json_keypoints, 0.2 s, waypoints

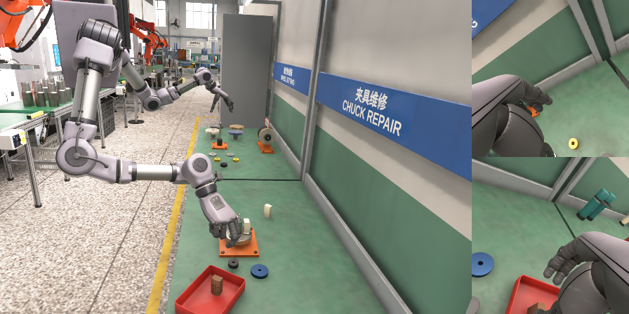R 346 -507 161, 1 0 -100, 48 -88 0, 41, tips 15 19 124, 23 75 125, 5 75 125, -11 40 66, -27 38 59. L 592 425 350, 0 0 -100, -100 0 0, 96, tips 15 12 123, 26 -105 124, 5 -106 125, -16 -106 122, -40 -102 103. Base. Camera 124 -1228 685, 31 89 -34, 95 -31 4
{"right": {"points": [344.9, -506.9, 280.7, 331.3, -479.9, 160.7, 360.4, -533.5, 160.8], "thumb": [14.7, 18.8, 123.9], "index": [23.0, 74.8, 125.0], "middle": [5.0, 74.8, 124.8], "ring": [-11.3, 40.2, 65.7], "little": [-27.1, 37.7, 59.3]}, "left": {"points": [591.9, 424.6, 470.4, 533.9, 424.7, 350.3, 649.9, 424.8, 350.4], "thumb": [15.0, 12.0, 123.1], "index": [25.9, -105.4, 124.4], "middle": [5.0, -106.2, 125.3], "ring": [-16.1, -106.3, 121.7], "little": [-39.7, -102.0, 103.2]}, "base": [0.0, 0.0, 0.000]}

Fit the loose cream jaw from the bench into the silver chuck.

{"right": {"points": [375.2, -462.7, 284.7, 365.2, -434.4, 164.6, 387.2, -490.9, 164.8], "thumb": [14.9, 19.5, 123.9], "index": [22.5, 74.7, 125.0], "middle": [5.0, 74.7, 124.8], "ring": [-11.4, 40.2, 65.8], "little": [-27.1, 37.8, 59.3]}, "left": {"points": [592.1, 424.9, 470.7, 534.2, 425.0, 350.6, 650.2, 425.1, 350.7]}, "base": [-0.1, 0.0, 0.000]}
